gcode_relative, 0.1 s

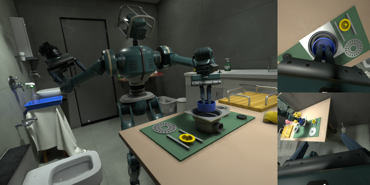R 341 -415 304, 59 51 -62, 42 -86 -30, 110. L 576 112 132, 22 -14 -96, -57 -82 -1, 10. Base. Camera 1016 -328 322, -93 30 -20, 32 94 -10

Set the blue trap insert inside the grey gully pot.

T2 G91 G1 X0.0 Y0.2 Z-8.2 A0.0 B0.0 C0.0 S7.5
